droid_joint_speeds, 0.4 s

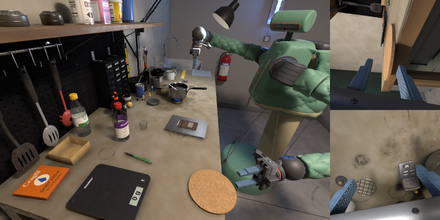R joints 103 20 -84 107 104 -96 89, 632 111 219, 0 0 -100, 0 100 0, 110. L joints 106 136 -119 119 135 15 21, 382 879 19, 90 44 -5, -10 7 -99, 45. Torso joints 601. Camera 563 1293 506, 20 -84 -50, -97 -25 2

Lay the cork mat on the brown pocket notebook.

[0.00, 0.00, 0.00, 0.00, 0.00, 0.00, 0.00, 0.00, 0.15, 0.04, -0.14, 0.00, -0.13, 0.18, 0.22, 0.59, 0.002]
